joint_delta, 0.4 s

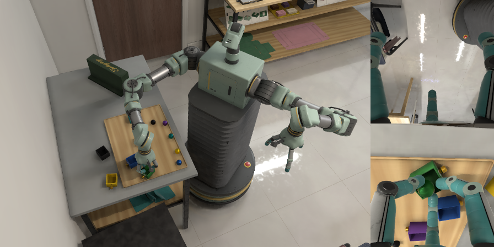R joints 90 22 -97 77 -122 98 -92, 592 -116 60, 7 -1 -100, 46 -89 4, 24, tips 0 -22 147, 13 8 144, -19 13 147. L joints 149 79 -111 117 -133 160 -118, 300 427 309, 0 0 -100, 0 -100 0, 142, tips 0 82 147, 71 -41 147, -71 -41 147. Torso joints 286. Base. Camera 1170 497 1467, -52 -34 -79, -56 83 1

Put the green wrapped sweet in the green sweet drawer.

R497501500503498497505499t500499500i500500500m500501500 L500500500499500500500500 B500500500
